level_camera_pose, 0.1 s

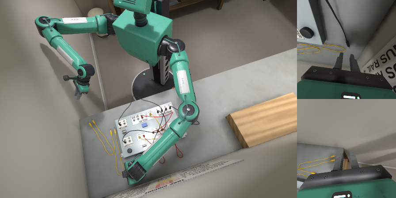R -537 821 385, -58 71 -40, -57 0 82, 22. L -219 952 -66, -44 89 -13, 28 0 -96, 22. Base. Camera 1033, -9 92 39, 100 10 0
R366705346442571460443500582022 L445738233456589487528500404022 B500500500

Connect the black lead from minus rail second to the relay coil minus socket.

L445739233453587485529499404029
